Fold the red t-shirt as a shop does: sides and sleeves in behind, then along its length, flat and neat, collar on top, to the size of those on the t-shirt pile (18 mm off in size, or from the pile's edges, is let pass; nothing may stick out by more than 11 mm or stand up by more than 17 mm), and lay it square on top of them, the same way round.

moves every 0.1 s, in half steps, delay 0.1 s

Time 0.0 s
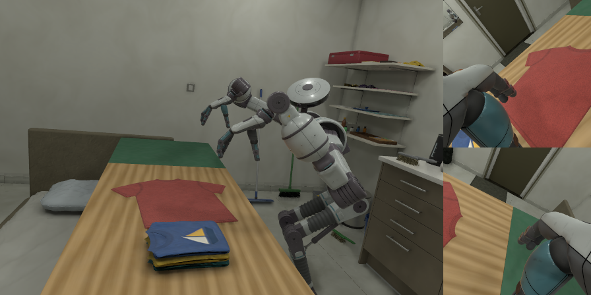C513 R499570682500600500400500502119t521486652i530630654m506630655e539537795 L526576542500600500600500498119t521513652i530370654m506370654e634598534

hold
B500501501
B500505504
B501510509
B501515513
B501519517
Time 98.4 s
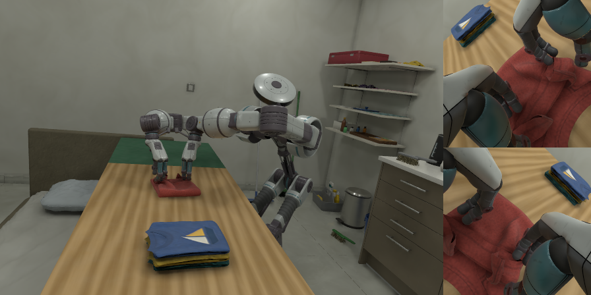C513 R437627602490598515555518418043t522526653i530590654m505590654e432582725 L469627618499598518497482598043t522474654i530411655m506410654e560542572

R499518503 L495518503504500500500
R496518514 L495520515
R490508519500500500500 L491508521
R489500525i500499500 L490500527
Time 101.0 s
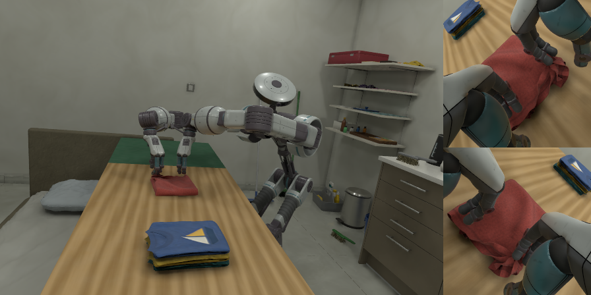C513 R428627623489598517554521419042t522526653i530589654m505590654e431580743 L460627639500598521497479598043t522474654i530411655m506410654e546545583

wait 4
R498494501496500498500 L501494502496500500500
R494486501494500497500 L504490502491500500500
R490480503490500494500 L506486503488500500500
R489478504489500493500 L508484502487500501500
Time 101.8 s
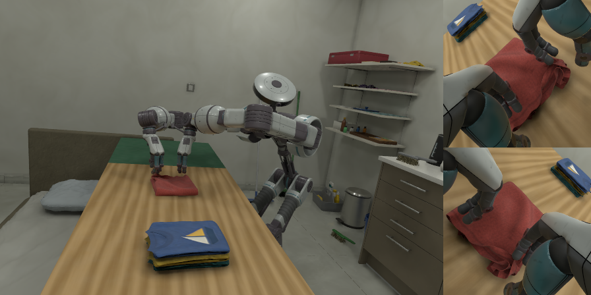C513 R428625623490598514555517418042t522526653i530589654m505590654e431580744 L461625639499599517497483599043t522474654i530411655m506410654e545544584

R488482502491500492500 L507486501488500500500
R491486500493500495500 L505488502490500499500
R496492500
R500496500497500499500 L502498499497500499500
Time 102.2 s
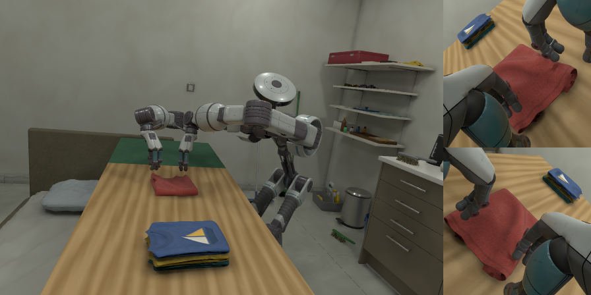C513 R426621623495600508555510417042t522526653i530589654m505590654e432581747 L462622639500600509497491600043t522474654i530411655m506410654e544540587

hold
L500500500
Le501492502
R501500497t500502500i500499500m500499500 L501500497t500496500i500502500m500501500
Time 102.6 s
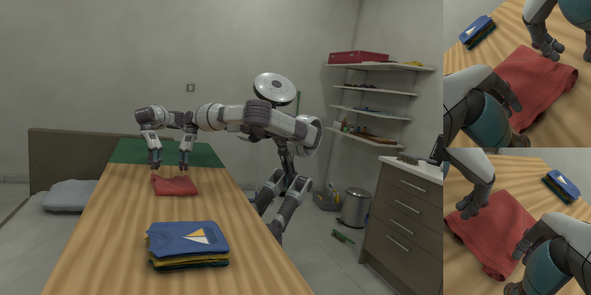C513 R426621623495600507555509417042t522526653i530589654m505590654e432581748 L462622639500600509497491600043t522474654i530411655m506410654e544540587

R505500485503500501500t500505500i500495500m500496500 L505496485501500502500t500493500i500505500m500504500
R512500472504500500500t500505500 L513496470504498502500t500493500i500505500
R517496458505502502500t500505500i500495500m500496500 L517494453506498503500t500495500i500505500m500504501
R520496450507502501500t500502499i500499500m501500500e496488445 L520496443506498503500i500504500m500504501
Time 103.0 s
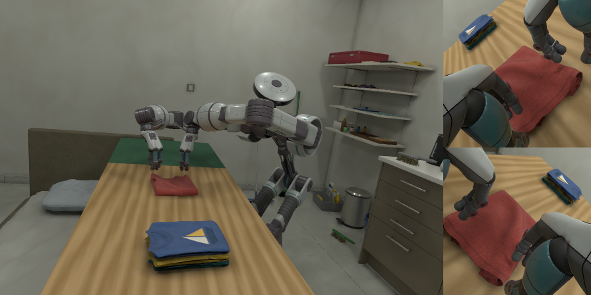C513 R427621620495599509555510417034t522531653i530585654m505586654e431581744 L464622635499599510496490599032t522467654i530416655m506414654e546539585

R523498443507502501500t501513497i500492498m500496499 L522494437506498503500t499500500i500501500m500501500e555500451
R525498440508502502500t499501500i500499500m500498500 L523494432506498503500t500493498i500505499m500502499e557500451
R527498434508504502500t500505499i500496499m500498500 L526494428508498502500t500499500i500501500m500503500e565498449
R529498430508502502500t499494501i500503501m500501501 L527500422509498504500
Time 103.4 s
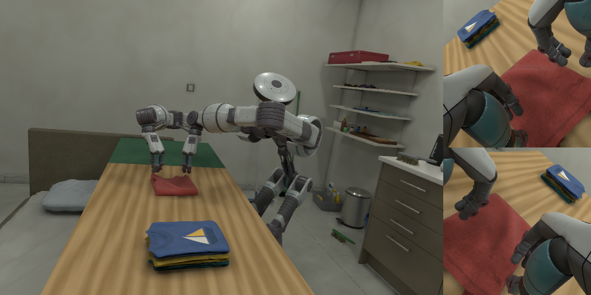C513 R432620608494599515554516417024t522537652i530580654m506583654e431579732 L468621622496599515496485599024t522463653i530420654m506417654e557539575

R530502428510502501500m500500501 L530500419509498504500
R532502427511502503500 L529500417509498504500t500501500
R532504427509502504500m500499500e517484412 L530504419511498503500e576514455
R531506429509500504500e520484413 L529508421511498503500e572512457
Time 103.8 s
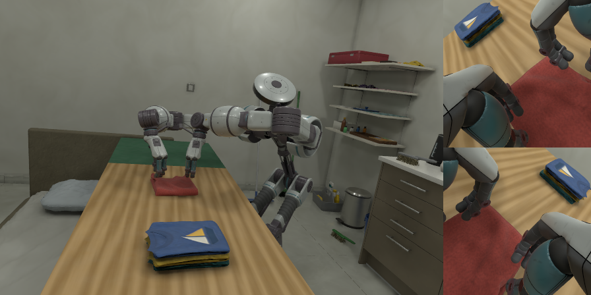C513 R439621594493597522552522418029t521533653i530582654m506583655e433578714 L474621606493597521495478597025t521465653i530419655m506419655e571541565

R527510434509500504500e523488418 L526508425509500504500
R527516439509500504500e524496424 L525512431509500504500
R523514443506500503500e523496432 L522514437509500504500
R522514450506500503500e523498439 L521514444508500502500
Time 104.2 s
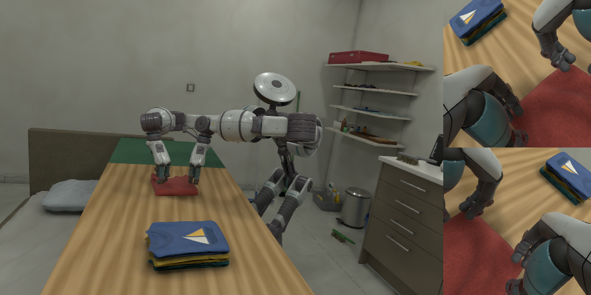C513 R444623581491595529551529419029t521533653i530582654m506583655e438575697 L480623591491595528495471596025t521465653i530419655m506420655e586544557

R518512460506500503500e521496449 L516512452505500502500
R516510468 L513508463504500502500
R508506482 L506504478
R503504494500500500500 L503502494
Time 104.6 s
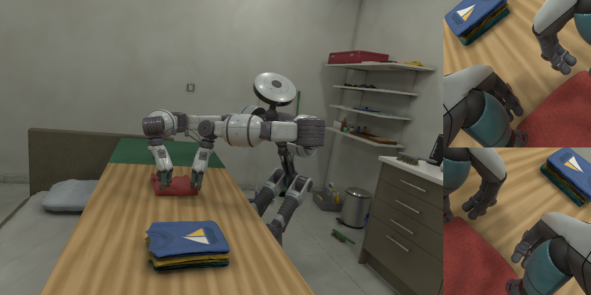C513 R448625573490594532551533420029t521533653i530582654m506583655e442575686 L483625582490594532496467594025t521465653i530419655m506419655e595548553

R498500501
hold
R500500500
R500506500 L500504500
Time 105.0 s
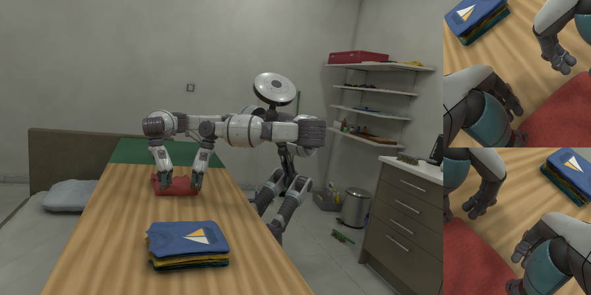C513 R448625573490594533551533420029t521533653i530582655m506583655e443575685 L483625582489594532496467594025t521465653i530419655m506419655e596549553

R498512501 L498510501
R499516503 L498518501
R499518503 L498520501
R499522503 L500522500
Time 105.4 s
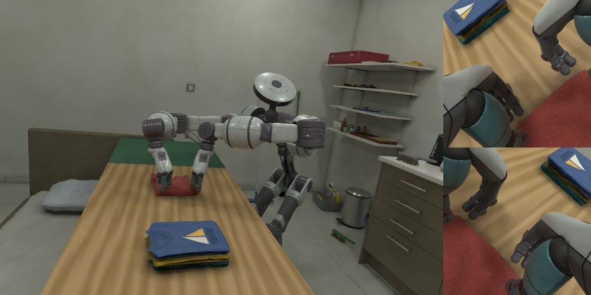C513 R448628573490594532551533420029t521533653i530582655m506583655e443576686 L483627582489594532496467594025t521465653i530419655m506419655e595550553

R499524503 L500522500
R499524503 L500524500
R499520503 L498522501
R501516502 L498518501
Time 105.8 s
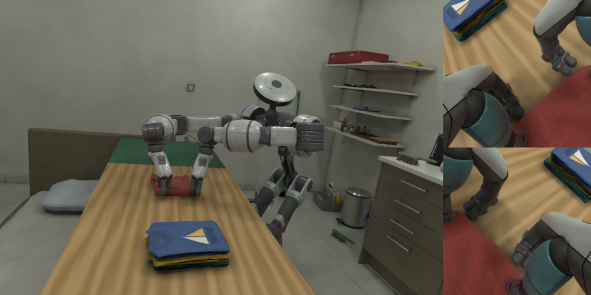C513 R448632574490594533551533420029t521533653i530582655m506583655e443579686 L483632582489594532496467594025t521465653i530419655m506419655e595552552

R501514502 L498512501
L500508500
hold
L500500500
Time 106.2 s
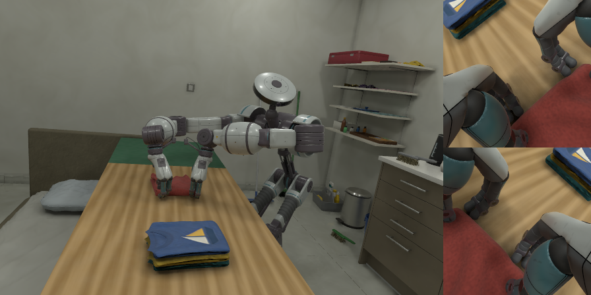C513 R448635574490594533551533420029t521533653i530582654m506583655e442580687 L483635582489594532496467594025t521465653i530419655m506419655e594554552

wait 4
R498500501t500502501i500497500m500497500 L499500503t500497500i500503500m500504500
Rt500504501i500495500m500495500 Lt500495500i500505500m500506500
R498500504t500505500i500495500m500495500 L498500505t500495500i500505500m500506500
R498500505t500506500i500495500m500495500 Lt500495500i500506500m500506500
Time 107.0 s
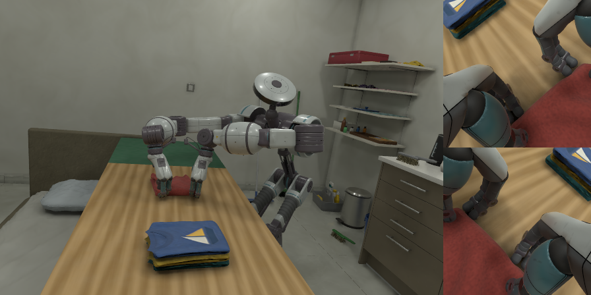C513 R448635574490594532551533420025t521535654i530580655m506580655e442580687 L483634582489594532496467594020t521462653i530422655m506423655e594554552

R497500506t500506500i500495500m500495500 L498500505t500495500i500506500m500506500e497494502
R498500505t500505500i500495500m500495500 L498500505t500495500i500506500m500506500e497494502
R498502505t500506500i500494500m500494500 Lt500494499i500507499m500507499e497494502
R498502504t500506500i500494500m500494500 L499502503502500499500t500494499i500507499m500507499
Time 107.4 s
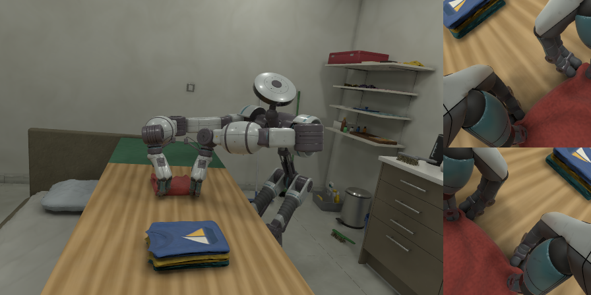C513 R447634575490594532551533420012t521541654i530574655m506574655e442580688 L482634583489594532496467594009t522458654i530428655m506430655e593553553

Rt500506500i500494500m500494500 L499502503t499494499i500506499m500507499
R498500501t500507499i500493499m500494499 L499502503t499499500i500506500m500506500
Rt500508499i500492499m500493499 Li500507499m500505499
Rt500504499i500495499m500493499 Lt500495499i500505499
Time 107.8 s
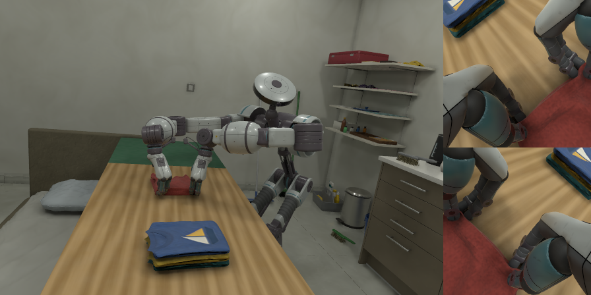C513 R447635576490594532551533420003t522545654i530569656m506568655e442580689 L482634584490594533495467594002t522457654i530432656m505436656e593553553

Rt500511497i499492497m500496498 Lt501481494i499511495m501507496
Rt502526491i499483493m501492495 Lt503468489i498518492m501511494
Rt503538485i499476490m501488494 Lt504460483i498524488m502514492
Rt504541482i499473488m501486493
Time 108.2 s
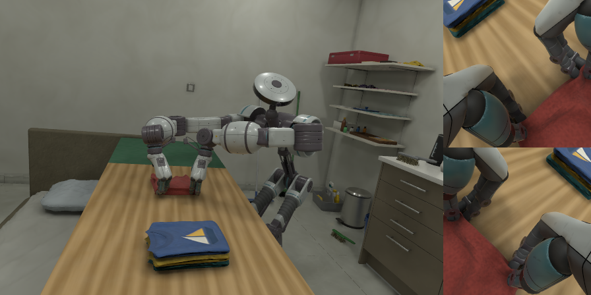C513 R447635576490594532551533420001t522545655i530567655m505565655e442580689 L482634584490594533496467594000t522456654i529435655m505437655e593553553

Li500525488
Rt505541482i501473488
hold
hold
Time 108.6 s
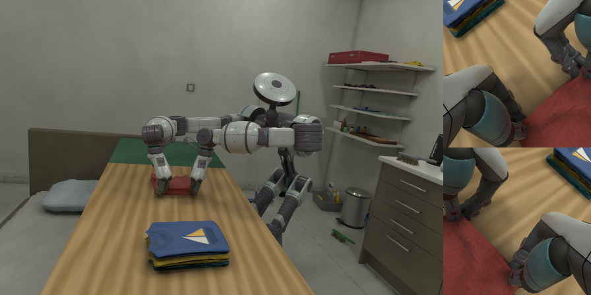C513 R447635576490594532551533420000t522545655i530566656m503563655e442580689 L482634584490594533496467594000t523456654i530435655m511438655e593553553

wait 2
R499490503 L499492503497500499500
R499480503497500499500e495486507 L498480504
R498468504495500498500e494482513 L497468506495500498500
R498464504493500499500t504542481m503489494 L499462507494500497500
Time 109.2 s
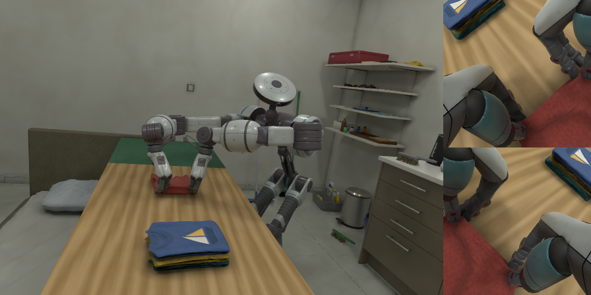C513 R447632576490594531551532420000t522545655i530566656m504562654e441579689 L482632584490594532495468595000t523456654i530435655m511438655e592552553

R498458504492500498500 L499456510492500498500
R498458505492500498500i498472487 L497454511492500498500
R497454506491500496500 L495452512489500497500
R496454509489500497500 L495450512488500495500e482456517
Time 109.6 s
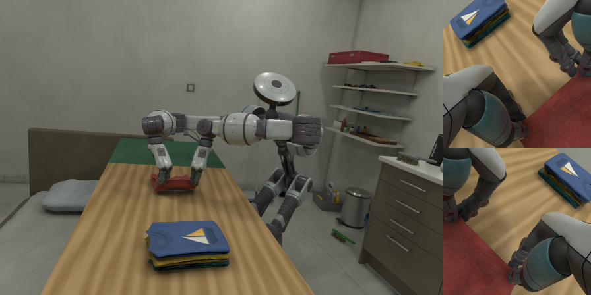C513 R447624577491596526551527418000t522548654i530567656m505559653e440577693 L482623586491596526495473596000t523456654i530435655m511438655e590547555

R495456512488500495500t504539482 L496454514488500495500
R497458511489500497500e490488527 L495456512488500495500
R496462509491500496500e491486526 L496460514491500496500
R498466508492500498500 L497464511491500496500
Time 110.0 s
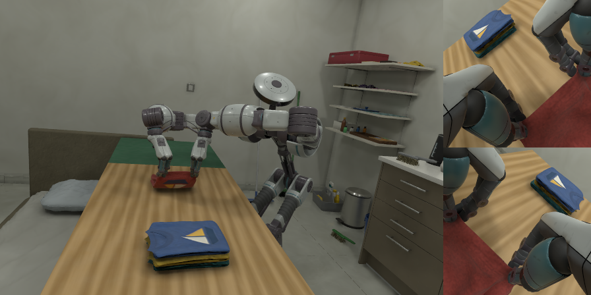C513 R446615578494598518552519416000t522548654i530567656m505559653e437575698 L481614589494598518494482598000t523456654i530435655m511438655e586539558

R496472509494500497500 L496472509492500498500
R498478508494500497500 L496478509495500498500
L498486504497500499500
R500498500
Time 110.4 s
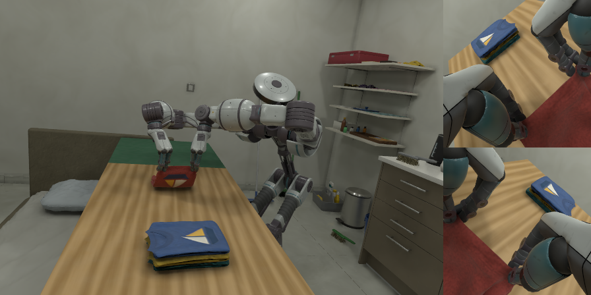C513 R445609580496599513552513416000t522548654i530567656m505559653e436574702 L480608590495599514494486599000t523456654i530435655m511438655e584534561

hold
hold
hold
L501500502
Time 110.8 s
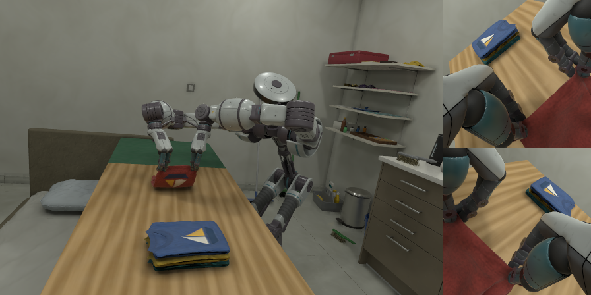C513 R445610580496599513552513416000t522548654i530567656m505559653e436574702 L480608590496599513494486599000t523456654i530435655m511438655e583534561

hold
L501500502
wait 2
R497490506498500501500 L498490505497500499500
R495480512497500499500 L497480511
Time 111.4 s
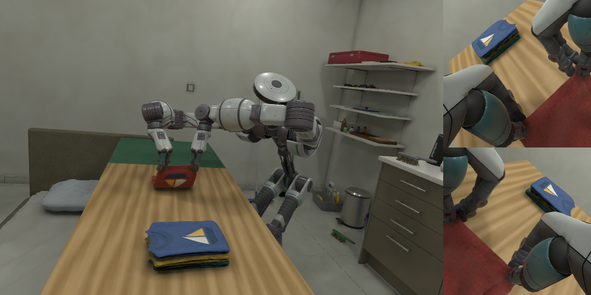C513 R445610580496599513552513416000t522548654i530567656m505559653e436574702 L480608590496599513494486599000t523456654i530435655m511438655e583534561

R493468516495500498500 L495468516495500498500
R492464518494500497500 L494464517494500497500e483472519
R492458518492500498500 L493458520492502498500e483462523
R493456520492502498500 L492454518492502498500
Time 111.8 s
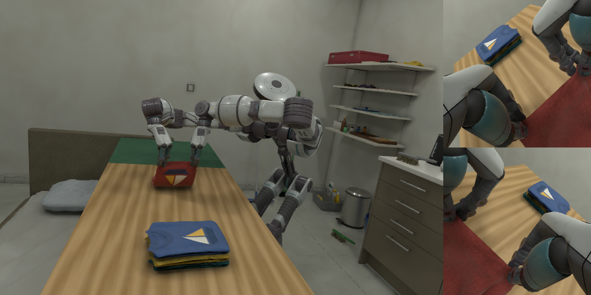C513 R444604582497599510552510415000t522548654i530567656m505559653e435573706 L479602593497599510494490599000t523456654i530435655m511438655e581530564

R492450518492502498500 L492448518491502496500
R492448518492502498500 L493448516491502496500
R492446514492502498500e496482521 L493446511492504498500
R494446510492504498500e496480518 L497446506492504498500
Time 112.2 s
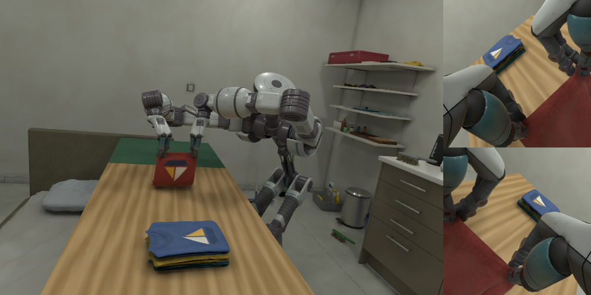C513 R443594586498600504551504414000t522548654i530567656m505559653e434571711 L478592596499600504495496600000t523456654i530435655m511438655e578523568

R496444505492506498500e498482513 L498446501492506498500
R496448500492506498500e499482510 L497446495492506498500
R494450497492508498500 L496448489492508498500
R493452495494510497500 L496452484492510498500
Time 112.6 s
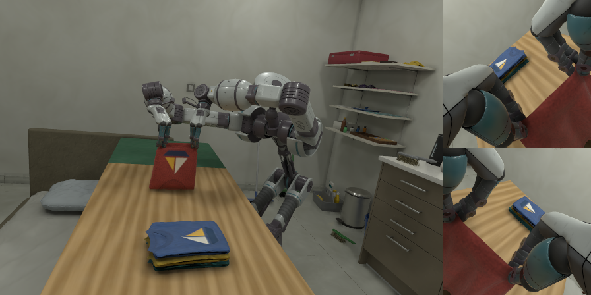C513 R442583587500600498548498412000t522548654i530567656m505559653e433567714 L477581596500600499499501600000t523456654i530435655m511438655e578517572

R491454492494512497500 L494456478493512499500e517476506
R491458489495512498500 L496458472493512499500
R494462485494512501500 L497460470495512498500
R496464484494512501500 L497466470496512500500
